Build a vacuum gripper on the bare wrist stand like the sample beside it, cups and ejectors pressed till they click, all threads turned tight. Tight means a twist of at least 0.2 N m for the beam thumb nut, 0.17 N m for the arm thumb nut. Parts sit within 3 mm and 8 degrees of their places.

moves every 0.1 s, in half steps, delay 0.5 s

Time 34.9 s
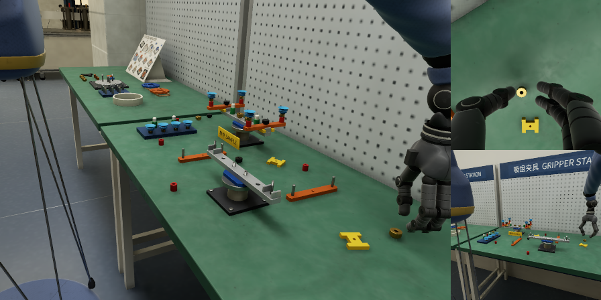C522 R607596408500600500501500400039t500469676i515530678m485530678e516458370

R499506496t500494502i500503502m500503502
R497514500
R496512501
R497504500
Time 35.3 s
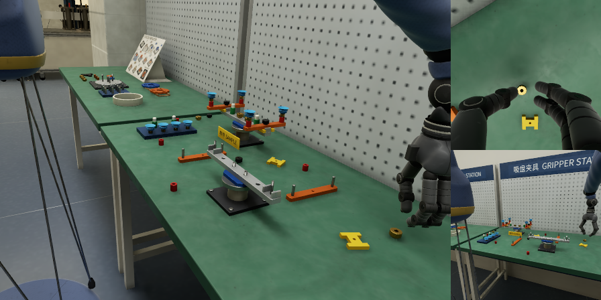C522 R607593408500600500501500400024t500477675i515524676m485524677e515457369

R497500500
hold
R496498501
hold
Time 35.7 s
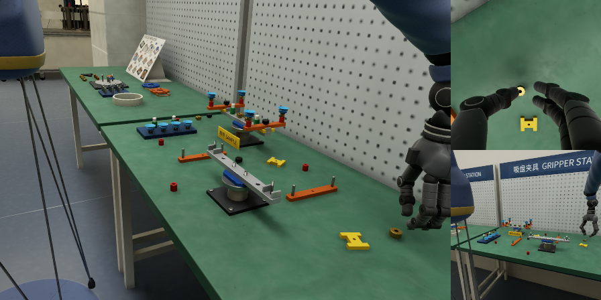C522 R607596407500600500501500400029t500474676i515525678m485525678e515458369

hold
hold
R497482500
R497472500
